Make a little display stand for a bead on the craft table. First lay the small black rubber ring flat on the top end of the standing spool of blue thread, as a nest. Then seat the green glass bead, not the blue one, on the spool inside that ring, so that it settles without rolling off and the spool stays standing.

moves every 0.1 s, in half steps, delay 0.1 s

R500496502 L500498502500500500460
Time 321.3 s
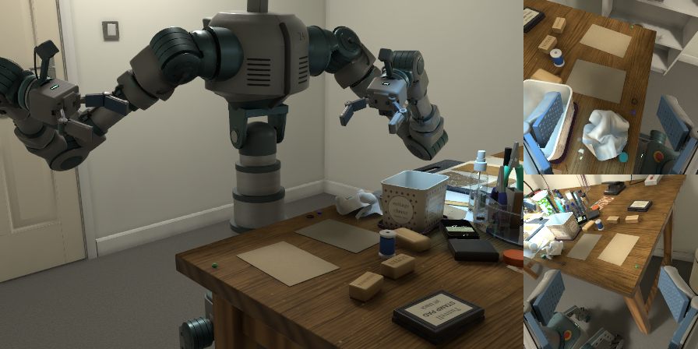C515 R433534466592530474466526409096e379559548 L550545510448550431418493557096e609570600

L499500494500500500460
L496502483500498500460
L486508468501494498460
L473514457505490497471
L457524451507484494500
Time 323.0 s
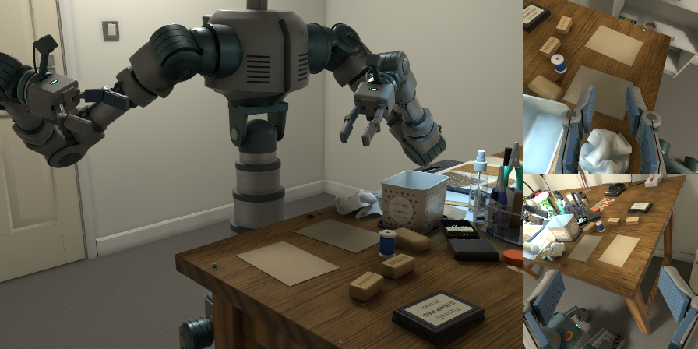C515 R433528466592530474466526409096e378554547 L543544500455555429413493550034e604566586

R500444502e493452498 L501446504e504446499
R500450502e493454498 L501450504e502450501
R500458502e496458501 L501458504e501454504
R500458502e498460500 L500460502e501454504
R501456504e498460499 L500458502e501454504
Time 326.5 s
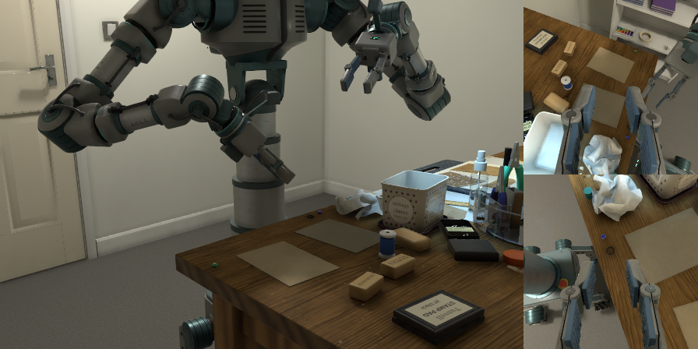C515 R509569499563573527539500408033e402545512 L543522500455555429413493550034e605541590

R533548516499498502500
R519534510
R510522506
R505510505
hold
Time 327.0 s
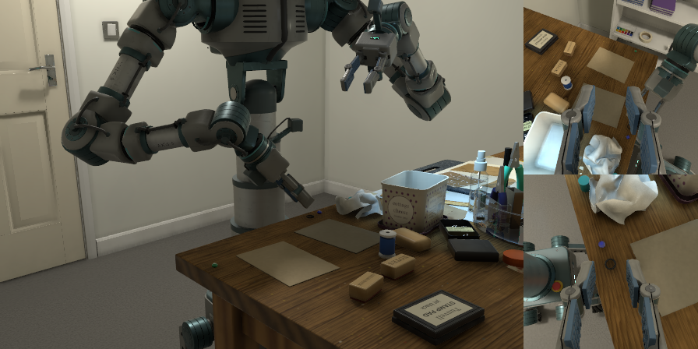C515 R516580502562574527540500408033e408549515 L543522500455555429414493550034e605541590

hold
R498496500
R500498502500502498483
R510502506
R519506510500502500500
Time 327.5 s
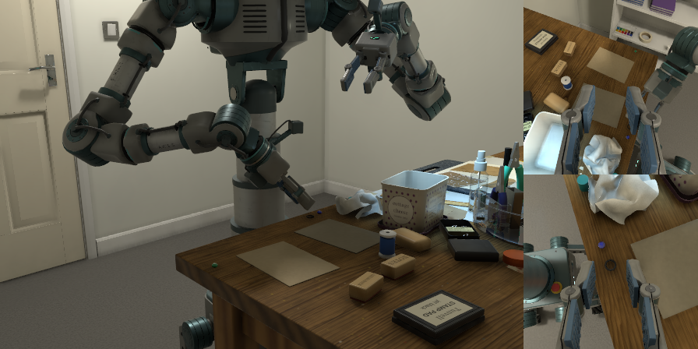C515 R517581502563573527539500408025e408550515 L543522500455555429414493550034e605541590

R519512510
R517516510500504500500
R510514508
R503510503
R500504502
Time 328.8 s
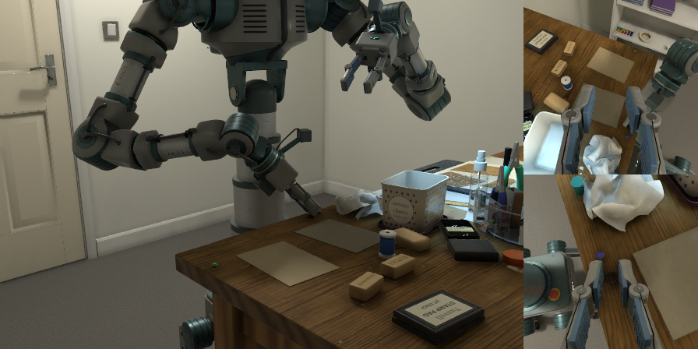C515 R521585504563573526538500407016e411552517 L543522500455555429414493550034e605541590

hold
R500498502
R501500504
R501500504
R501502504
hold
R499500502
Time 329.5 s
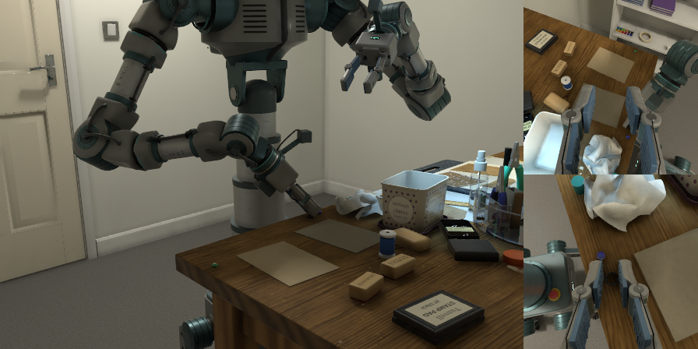C515 R521586504563573526538500407016e411553518 L543522500455555429414493550034e605541590

R498502500
hold
R500500502
R500502502
hold
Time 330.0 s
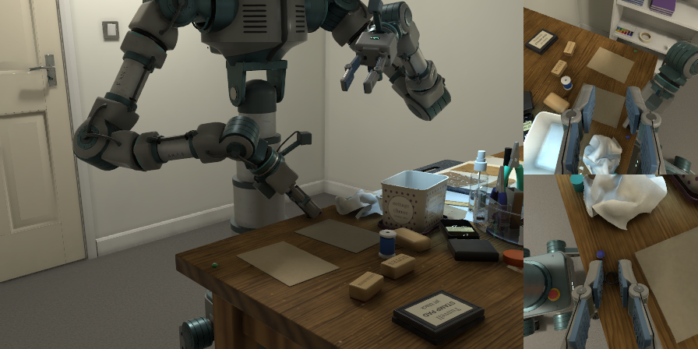C515 R521587504563573526538500407016e411553518 L543522500455555429414493550034e605541590

R499502502
hold
R499502502
R499504502
R500498502500500500500
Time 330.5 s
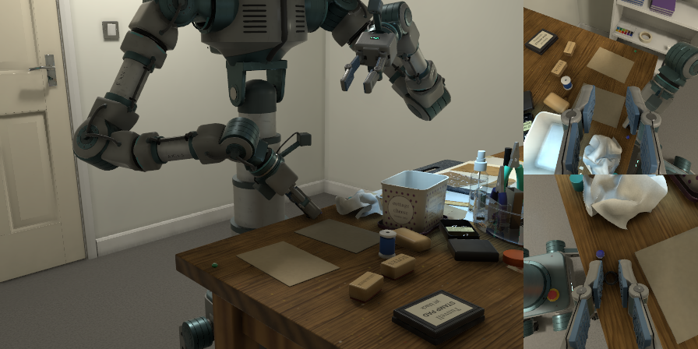C515 R521587504563573525538500407016e411553518 L543522500455555429414493550034e605541590

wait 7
R499496502
hold
hold
hold
hold
R500498502498500500497
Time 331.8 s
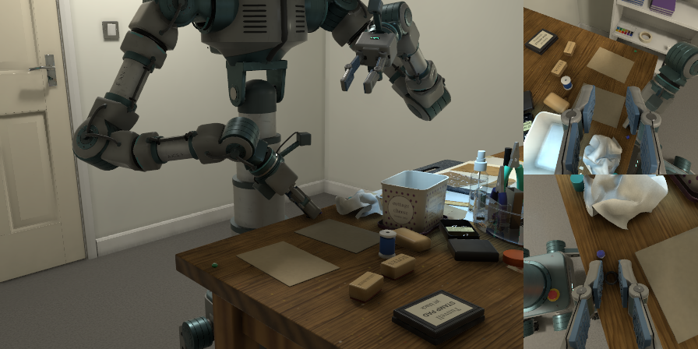C515 R521587504563573525538500407016e411553518 L543522500455555429414493550034e605541590

hold
R500498502500500500496
hold
hold
hold
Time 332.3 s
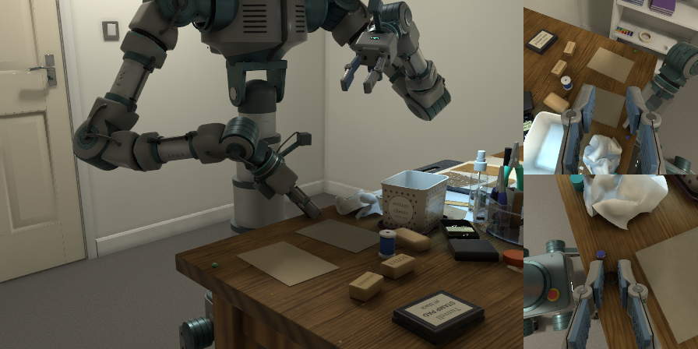C515 R521587504563573525538500407015e411553518 L543522500455555429414493550034e605541590

hold
R500488500
R500478498
R502464493500504500500
R508452483500510500500
R514444466500514500500
R522442449500518498500
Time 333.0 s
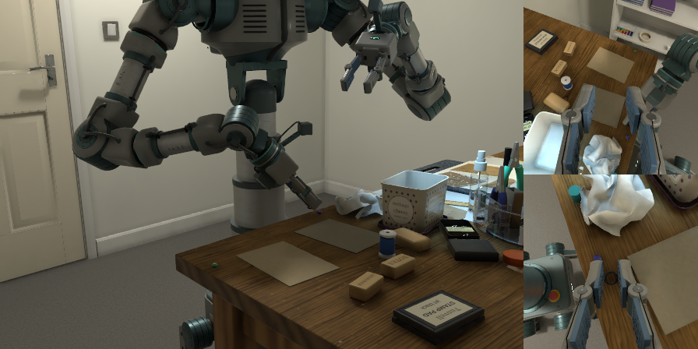C515 R522579501564573522533500406015e413552515 L543522500455555429414493550034e605541590

R528448431501520498500
R531456420500522498500
R536466413500522498500
R535476411500522498500
R537484410500524498500
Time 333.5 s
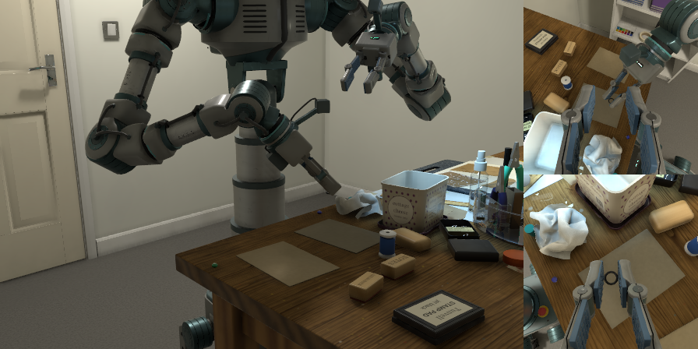C515 R530567480569572510514500401015e425552506 L543522500455555429413493550034e605541590

R537490410499524496500
R535498419497522497500
R530506431498518499500
R524512447498512500500
R519516462498508500500
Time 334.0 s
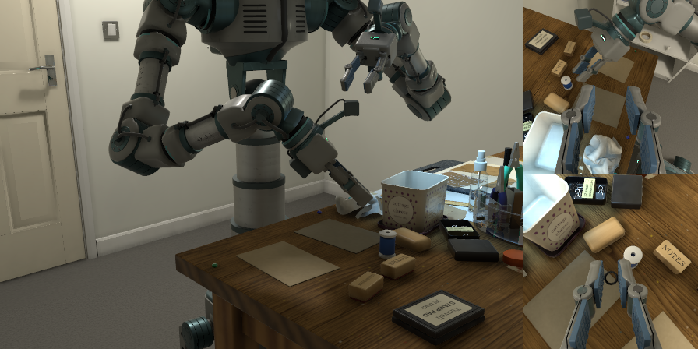C515 R540567458571571497496500400015e438551501 L543522500455555429413493550034e605541590

R514516480
R508512492e507498494
R502506500500500498500
hold
hold
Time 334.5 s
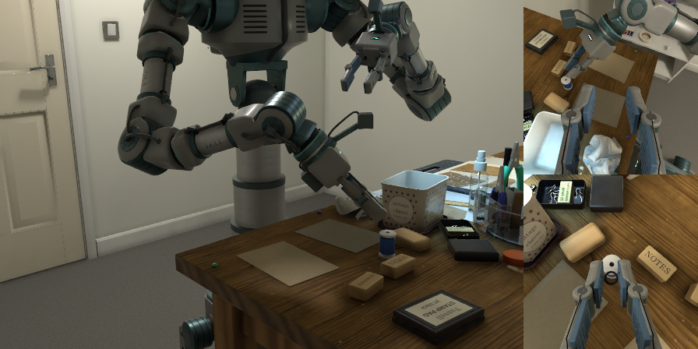C515 R543571454571571495494500400015e440551500 L544522500455555429413493550034e605541590

hold
R512502499
R522506499
R525512500
R521516501
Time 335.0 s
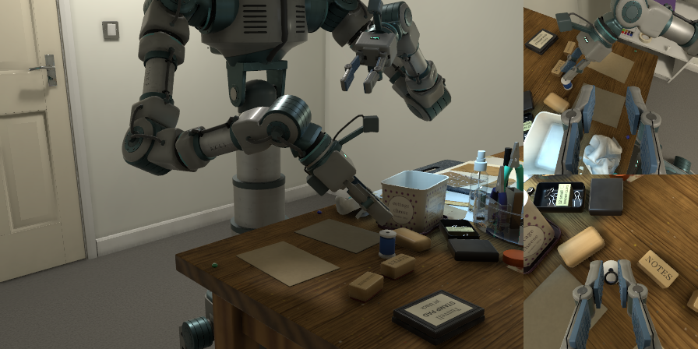C515 R547573453571571496494500400015e443551500 L544522500455555429413493550034e605541590

R513514501
R504508501
hold
hold
R499498502
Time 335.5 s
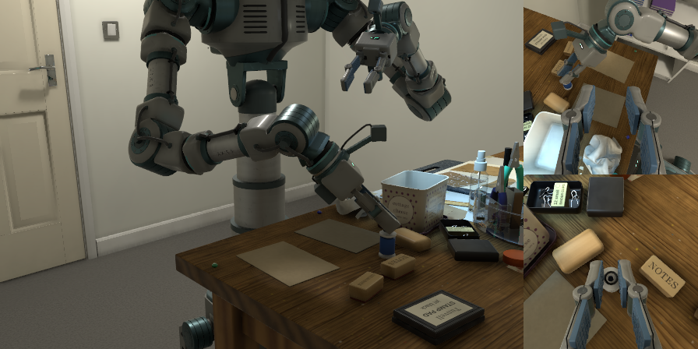C515 R548575453571570495494500400015e445552500 L543522500455555429414493550034e605541590

hold
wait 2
R500498502
R500500502
R499500502
R499500502
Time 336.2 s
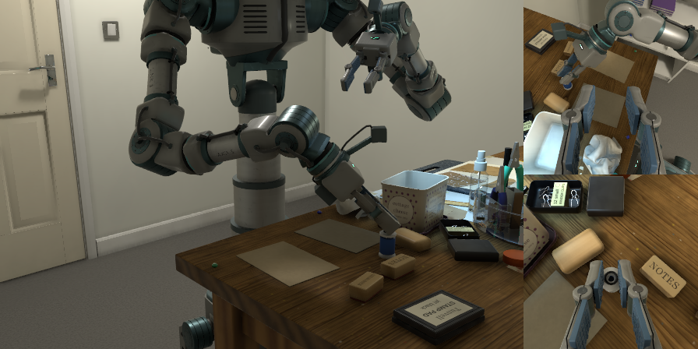C515 R548576453571570495494500400015e445552501 L544522500455555429414493550034e605541590

R500496502
hold
hold
R498498500
hold
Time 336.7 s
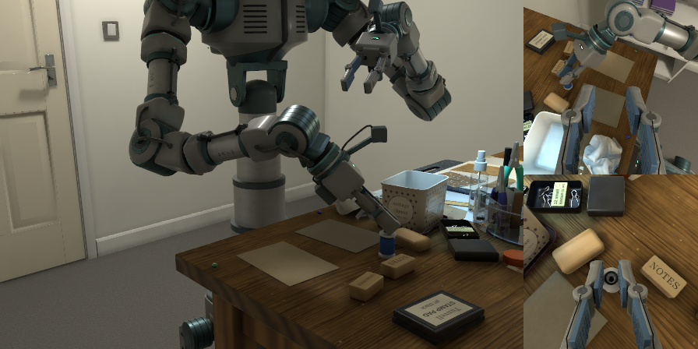C515 R549576453571571495494500400015e445552501 L544522500455555429414493550034e605541590

hold
R499496502
hold
hold
R499496502500500500510
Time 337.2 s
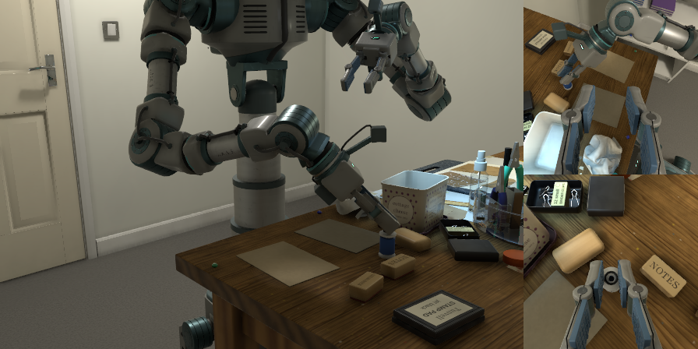C515 R548576453571571495494500400015e445552501 L544522500455555429414493550034e605541590

R499496502500500500508
hold
hold
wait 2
R498488500
R492476500
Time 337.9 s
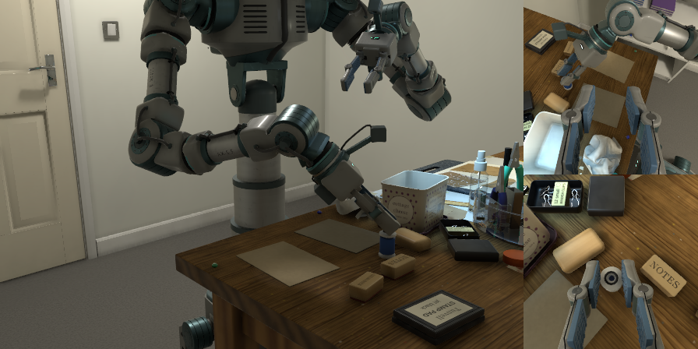C515 R548576453571571496494500400023e445552500 L544522500455555429414493550034e605541590

R475466500500504500500
R459462500500508500500
R434464498500512502500
R412470495500514500500
R398480495500518500500
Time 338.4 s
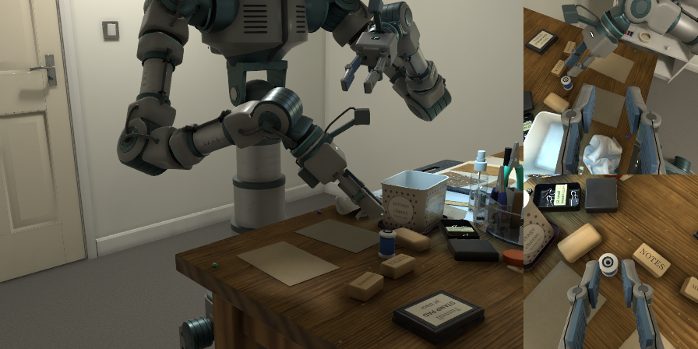C515 R537567452570571490486500401023e433551502 L544522500455555429414493550034e605541590

R394488496500520502500
R391496494500518502500
R393502494500518500500e432502550
R391506494500520500500e438502559
R391512494500520502500
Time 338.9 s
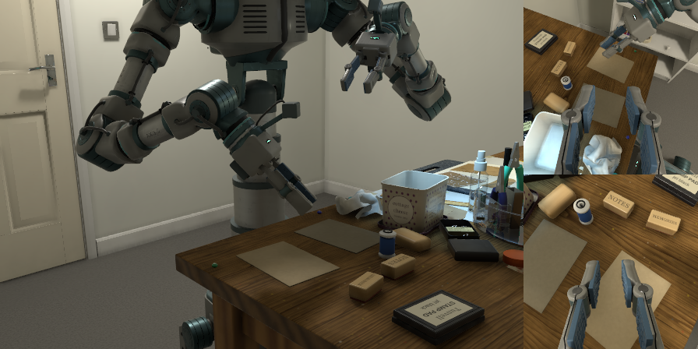C515 R507566450567571478469500405023e411551514 L543522500455555429414493550034e605541590

R393518494500520502500
R397524493500520502500
R405530493500518502500
R418534494500516502500
R439538495500512500500
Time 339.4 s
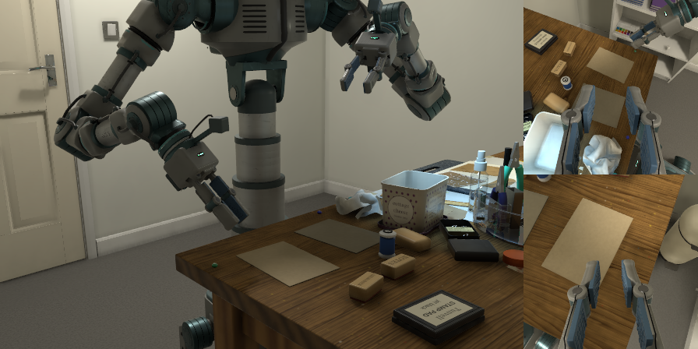C515 R480572448561572467453500412023e397548529 L543522500455555429414493550034e605541590

R458538496
R477530498
R492520500
R500510502
hold
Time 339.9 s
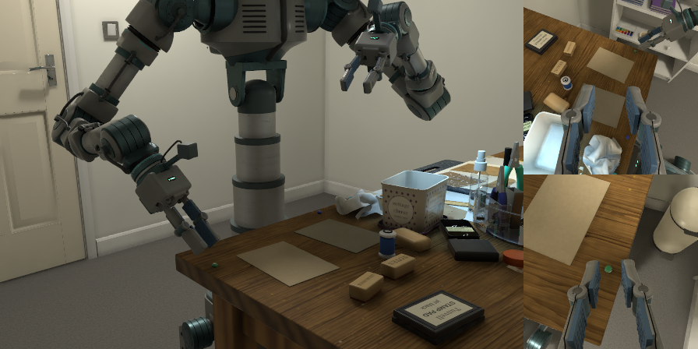C515 R472581447560572465449500414023e395548533 L543522500455555429414493550034e605541590

hold
hold
hold
R508500500500500500493
R516506496
R517512496
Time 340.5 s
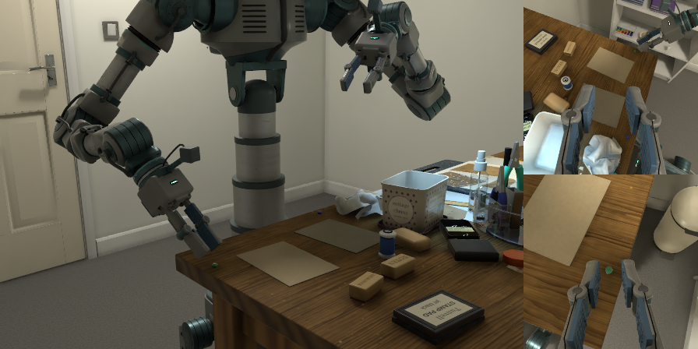C515 R474582446560572465449500414016e397549532 L543522500455555429413493550034e605541590

R516516498499502502500
R510512500
R502506501
R500502502
hold
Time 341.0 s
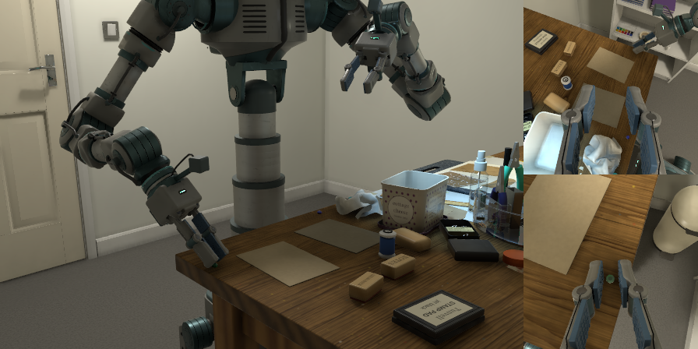C515 R476586445559572464449499414016e399550532 L543522500455555429414493550034e605541590

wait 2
R501498504
hold
R501500504
R501500504
R501500504
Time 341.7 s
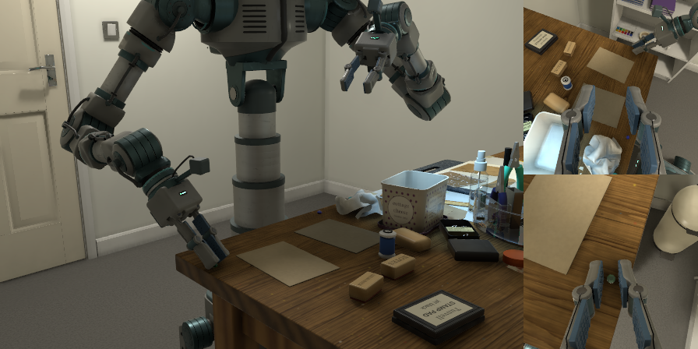C515 R476587446559572464449499414016e399551532 L543522500455555429414493550034e605541590

R500500502
R499502502
Re495496495
R500502502
R500504502
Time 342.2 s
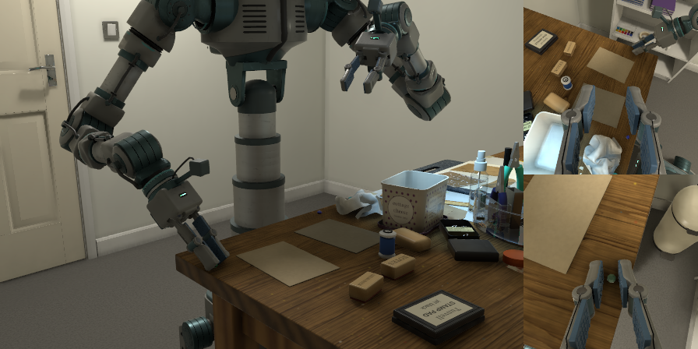C515 R476587446559572464449499414016e399550532 L543522500455555429414493550034e605541590

R500496502500500500500
hold
hold
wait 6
R500496502500500500491
hold
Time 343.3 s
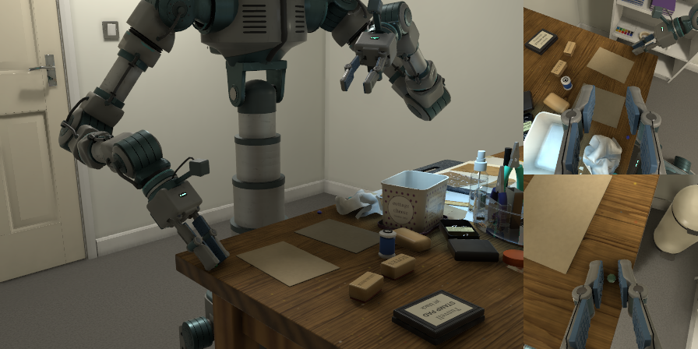C515 R476587446559572464449500414016e399550532 L543522500455555429414493550034e605541590

hold
hold
hold
R501496504500500500497
R501496504500500500497
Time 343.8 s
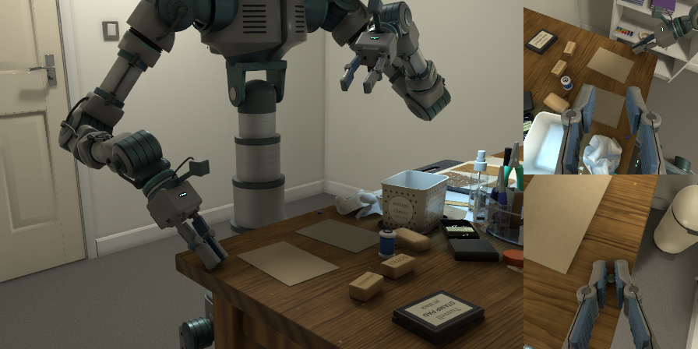C515 R476587446560572464449500414009e399550532 L543522500455555429414493550034e605541590

hold
hold
R500486502
R505474503500498500500
R516458504500494500500
R530444505500490500500
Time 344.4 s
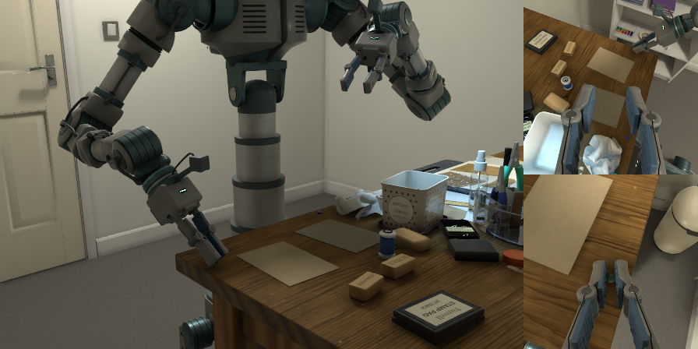C515 R477584446560572465450500414009e398549530 L543522500455555429414493550034e605541590

R551438508500484498500
R575438512500480498500
R594446513500478498500
R602458513500478498500
R607468516500478498500
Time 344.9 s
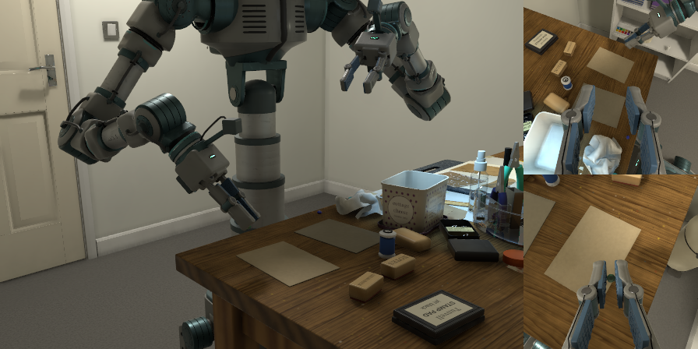C515 R498568448566571476466500406009e408550516 L543522500455555429413493550034e605541590

R609474516500476498500
R609482516499476496500
R609490516499478496500
R603500515500480498500
R594506513500480498500
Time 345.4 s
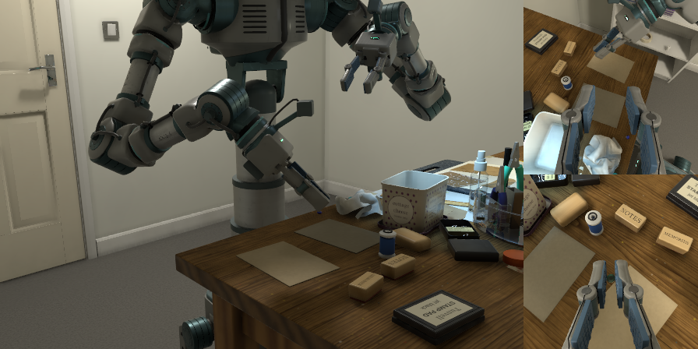C515 R525565452571570489485500401009e430552504 L543522500455555429413493550034e605541589

R577512512500486498500
R558516508500494498500
R534516506500498498500e526500498
R517514504e512500499
R504508501
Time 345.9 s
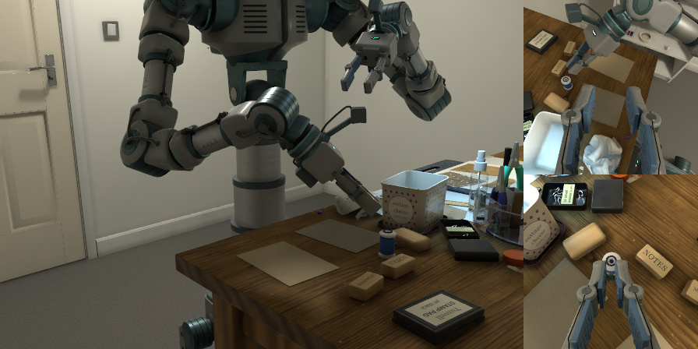C515 R542569454572570496494500400009e440553502 L544522500455555429414493550034e605541590

R500502502
hold
hold
R511500501
R522504499
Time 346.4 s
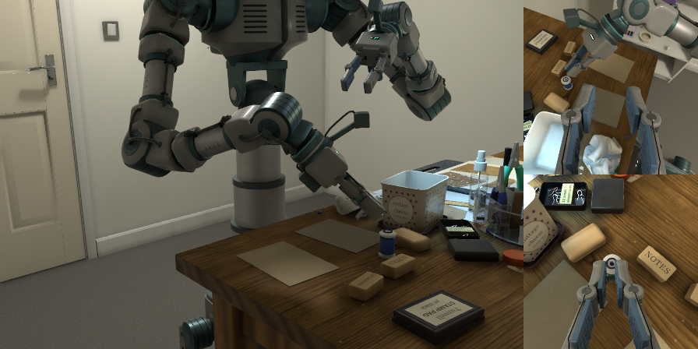C515 R543570454572569496494500400009e441553502 L543522500455555429413493550034e605541590

R526510498
R525512500
R515512500
R504508501
hold
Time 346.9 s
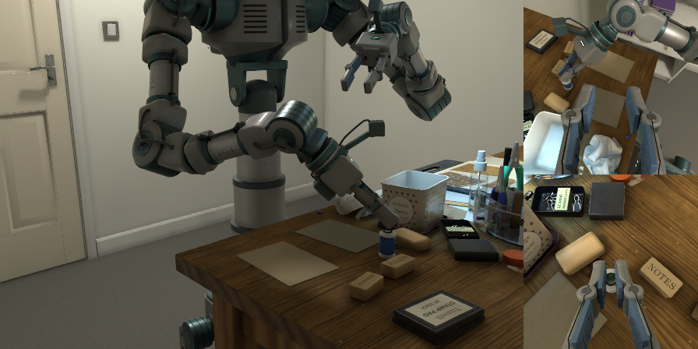C515 R548574453572569496494500400009e446553502 L544522500455555429414493550034e605541590

hold
R499498502
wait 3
R499498502
R499500502
R500500502
R500500502
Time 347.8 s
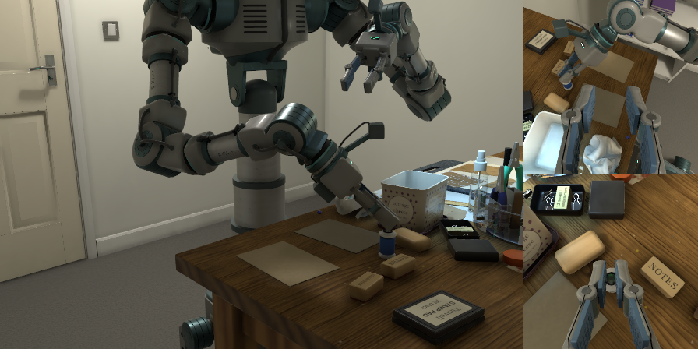C515 R548575453572569496494500400009e446553503 L544522500455555429414493550034e605541590

hold
R499500502
R499500502
R499500502
R499496502
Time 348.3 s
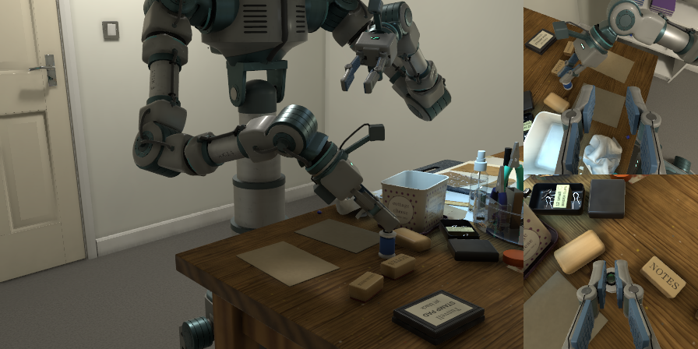C515 R548575453572569495494500400009e446553503 L544522500455555429414493550034e605541590

hold
hold
hold
hold
hold
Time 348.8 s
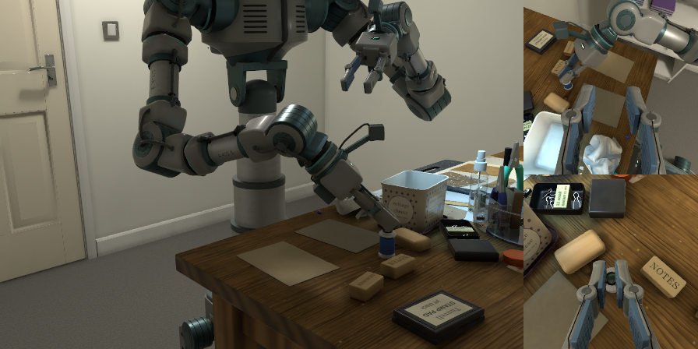C515 R548575453572569496494500400009e446553503 L544522500455555429414493550034e605541590

hold
hold
hold
R500496500500500500511
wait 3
R499494502
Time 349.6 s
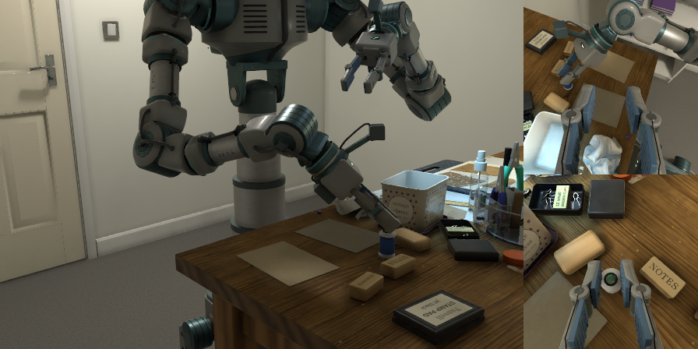C515 R548575453572569496494500400020e446553503 L544522500455555429414493550034e605541590

R499488502
R497478503
R495466503
R490454502
R484444502
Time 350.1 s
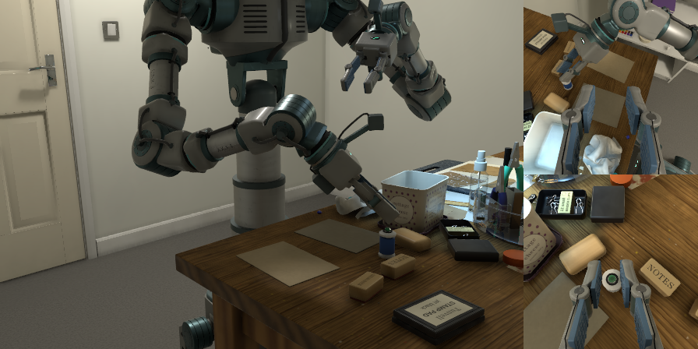C515 R547568454572569495494500400020e445552501 L544522500455555429414493550034e605541590

R476438502
R466438502
R462444503
R462456505
R470468505
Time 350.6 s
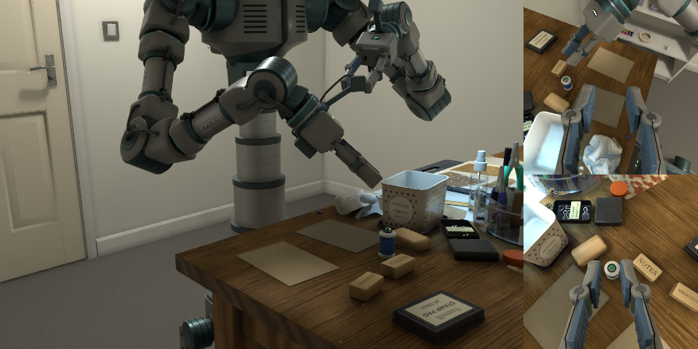C515 R539554454572569495494500400020e440550498 L543522500455555429414493550034e605541590

R480480503
R488488501
hold
hold
hold
